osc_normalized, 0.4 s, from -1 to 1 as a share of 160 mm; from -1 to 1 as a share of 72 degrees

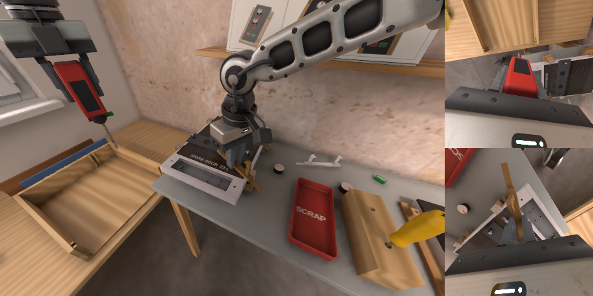R 397 -31 154, 1 1 -100, -59 81 0, 15. L 451 302 310, 0 0 -100, 65 -76 0, 42. Base. Head 0 40. Camera 125 0 426, 76 0 -64, 0 -100 0

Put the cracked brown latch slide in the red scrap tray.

[-0.167, -0.672, -0.018, -0.001, -0.001, -0.411, 0.99, 0.000, 0.000, 0.000, 0.000, 0.000, 0.000, 0.42, 0.000, 0.000, 0.000, 0.000, 0.000]
